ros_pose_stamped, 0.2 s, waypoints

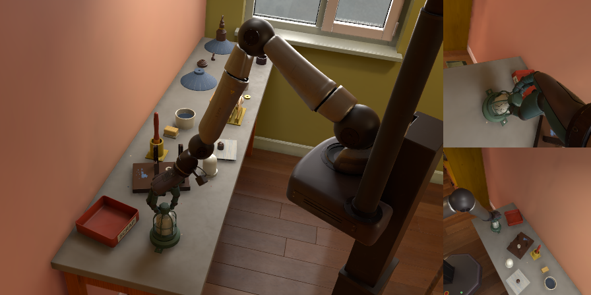R 475 281 137, 0 0 -100, 51 86 0, 29, tips 15 25 125, 23 69 125, 7 68 126, -10 40 66, -21 39 60. Base. Camera -237 965 1134, 48 -64 -61, -76 -64 7
pose: {position: {x: 0.4747, y: 0.2809, z: 0.1367}, orientation: {x: 0.265, y: 0.964, z: 0.000, w: 0.001}}
gripper: {position: 0.0285}
thumb: {thumb_x: 0.0148, thumb_y: 0.0253, thumb_z: 0.1249}
index: {index_x: 0.0234, index_y: 0.0694, index_z: 0.1253}
middle: {middle_x: 0.0066, middle_y: 0.0683, middle_z: 0.1259}
ring: {ring_x: -0.0099, ring_y: 0.0402, ring_z: 0.0662}
little: {little_x: -0.0213, little_y: 0.0391, little_z: 0.0597}
base: {forward: 0.0000, left: 0.0000, turn_left: 0.000}

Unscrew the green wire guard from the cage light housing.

pose: {position: {x: 0.4745, y: 0.2807, z: 0.1363}, orientation: {x: 0.265, y: 0.964, z: 0.000, w: 0.001}}
gripper: {position: 0.0117}
thumb: {thumb_x: 0.0168, thumb_y: 0.0492, thumb_z: 0.1169}
index: {index_x: 0.0225, index_y: 0.0592, index_z: 0.1224}
middle: {middle_x: 0.0054, middle_y: 0.0564, middle_z: 0.1209}
ring: {ring_x: -0.0099, ring_y: 0.0402, ring_z: 0.0632}
little: {little_x: -0.0213, little_y: 0.0391, little_z: 0.0577}
